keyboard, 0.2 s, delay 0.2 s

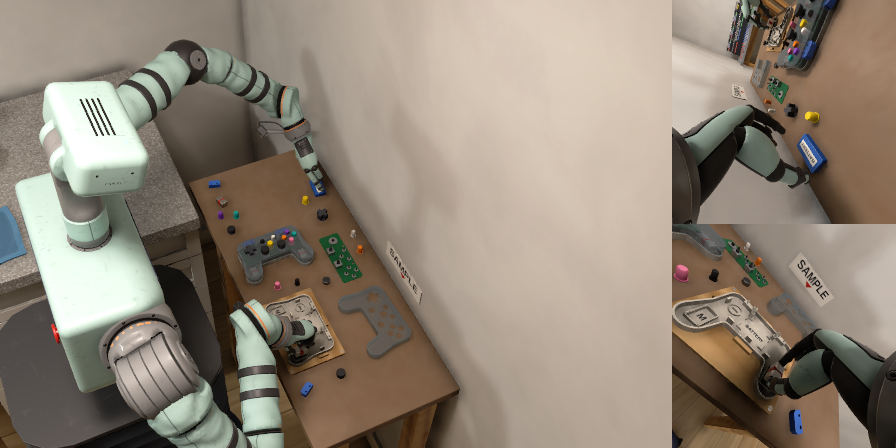R -34 1415 808, 0 100 0, 90 0 44, 11, tips 13 24 104, 13 57 105, 5 38 53. L -8 1405 1271, 32 94 11, -34 0 94, 41, tips 13 -3 105, 13 -76 105, 5 -37 62. Base. Camera 1452, 2 78 63, 100 -3 0

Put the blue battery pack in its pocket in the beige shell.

R> x11 L> f1
